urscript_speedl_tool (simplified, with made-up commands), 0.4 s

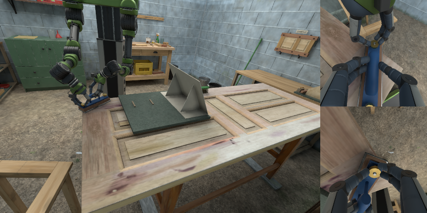R -453 520 835, 0 98 17, -100 0 2, 20, tips 0 -18 143, 12 18 144, -12 21 145. L -415 485 912, -31 77 -55, -86 2 51, 19, tips 0 18 144, 12 -16 145, -12 -19 146. Base. Camera 1373, 5 51 86, 100 -10 0

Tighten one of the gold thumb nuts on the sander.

right: speedl(in_tool([0.001, 0.002, 0.001, 0.20, 0.01, 1.17]), a=5)
right: rq_move(255)
right: set_thumb([0.000, 0.021, -0.005])
right: set_index([0.000, -0.017, -0.003])
right: set_middle([0.000, -0.034, -0.014])
left: speedl(in_tool([0.000, 0.000, 0.000, 0.00, 0.00, 0.00]), a=5)
left: rq_move(248)
left: set_thumb([0.000, 0.000, 0.000])
left: set_index([0.000, 0.000, 0.000])
left: set_middle([0.000, 0.000, 0.000])
set_base([0.000, 0.000, 0.000])
